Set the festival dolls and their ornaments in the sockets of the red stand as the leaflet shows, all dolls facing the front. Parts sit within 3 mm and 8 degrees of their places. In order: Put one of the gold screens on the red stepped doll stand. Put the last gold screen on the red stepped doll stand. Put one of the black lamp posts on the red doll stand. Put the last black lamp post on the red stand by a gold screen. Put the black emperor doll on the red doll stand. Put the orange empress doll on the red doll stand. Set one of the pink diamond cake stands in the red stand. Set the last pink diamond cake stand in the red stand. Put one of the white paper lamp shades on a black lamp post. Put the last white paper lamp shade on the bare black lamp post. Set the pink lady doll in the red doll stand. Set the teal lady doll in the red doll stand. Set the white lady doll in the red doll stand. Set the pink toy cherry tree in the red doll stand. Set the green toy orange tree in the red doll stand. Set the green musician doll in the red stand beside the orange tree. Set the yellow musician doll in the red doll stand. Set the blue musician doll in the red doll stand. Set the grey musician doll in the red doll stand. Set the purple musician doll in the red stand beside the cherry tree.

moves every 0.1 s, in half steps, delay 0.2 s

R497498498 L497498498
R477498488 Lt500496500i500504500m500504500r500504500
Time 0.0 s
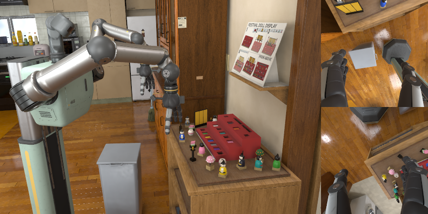C518 R510614544500600500529500596126t500425645i523574647m500574647r477574647e448525503 L477602665500600500471500404126t500576645i523426647m500426647r477426647e410510694

R446498473 Lt500493500i500507500m500507500r500507500
R410498454 Lt500490500i500510500m500510500r500510500
R376498435 Lt500490500i500510500m500510500r500510500
R356498426e431484376 Lt500491500i500510500m500510500r500510500
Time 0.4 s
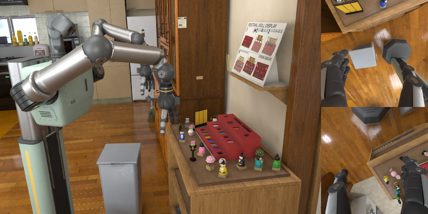C518 R503614540500600500529500596126t500425645i523574647m500574647r477574647e446524496 L477603666500600500471500404120t500570645i523432647m500432647r477432647e410510694

R339498418e413488375 Lt500493500i500510500m500510500r500510500
R327498415e397498376 Lt500494500i500511500m500511500r500511500
R352500428e407506400 Lt500494500i500511500m500511500r500511500
R411500456 Lt500493500i500511500m500511500r500511500
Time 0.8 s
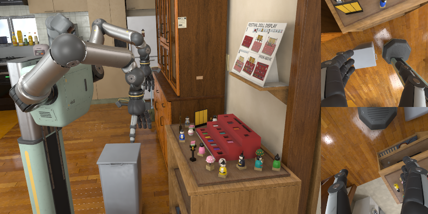C518 R470614523501600500529500596126t500425645i523574647m500574647r477574647e431521469 L477602665500600500471500404098t500560646i523445647m500445647r477445647e410510694

R453500476 Lt500492499i500511500m500511500r500511500
R467500484 Lt500491499i500511500m500511500r500511500
R467498484 Lt500491500i500512500m500512500r500512500
R463498483 Lt500490500i500512500m500512500r500512500
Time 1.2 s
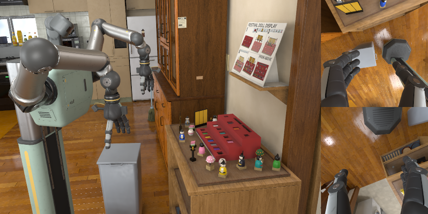C518 R452614514500600500529499596126t500425645i523574647m500574647r477574647e415522453 L477602665500600500471500404076t500553645i523458647m500458647r477458647e410511694

R461498482 Lt500490500i500505500m500505500r500505500
R464498481 Lt500490500i500505500m500505500r500505500
R465500484e482520477 Lt500490500i500504500m500504500r500504500
R467498484e503564465 Lt500489500
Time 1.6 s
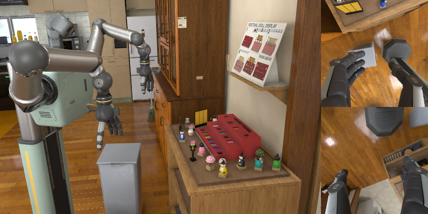C518 R445613511500600500529500596126t500425645i523574647m500574647r477574647e409523449 L477602665500600500471500404055t500542645i523469647m500469647r477469647e410511694

R479498488e511566471 Lt500497499i500503499m500503499r500503499
Re507530487 Lt500491498i500506499m500506499r500506499
R497500498 L497498500t500497500i500500499m500500499r500500499
Lt500498500i500499500m500499500r500499500
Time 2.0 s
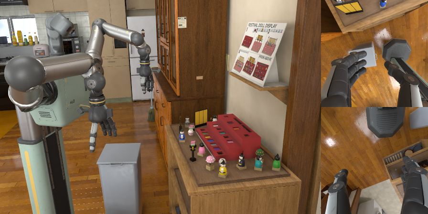C518 R439613508500600501529500596126t500425645i523574647m500574647r477574647e408533443 L477602665500600500471500404042t500533645i523473646m500473646r477473646e410511694

Lt500499501
hold
hold
Lt500499500
R497498500 L497496498
